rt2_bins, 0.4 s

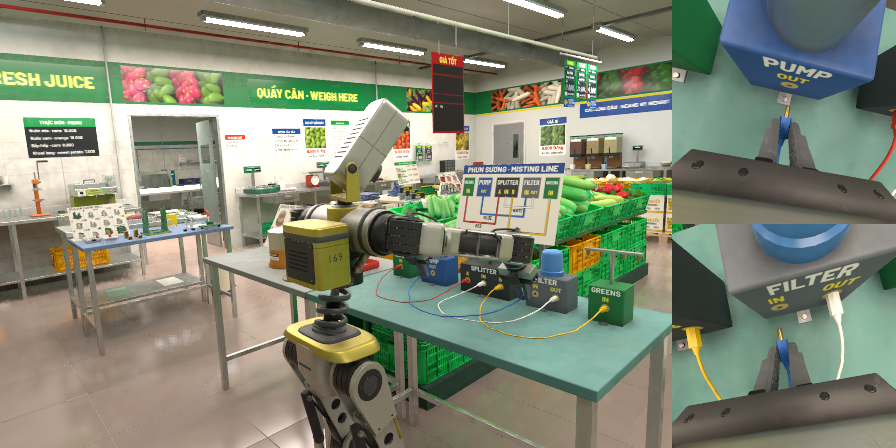R 635 -196 58, 41 1 -91, 3 -100 0, 14. L 623 232 59, 41 1 -91, 3 -100 0, 14. Base. Camera -736 -972 552, 60 79 -15, 79 -61 -5

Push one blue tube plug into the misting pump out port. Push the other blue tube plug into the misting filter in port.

0 145 123 128 128 128 129 254 145 132 128 128 128 128 255 128 128 128
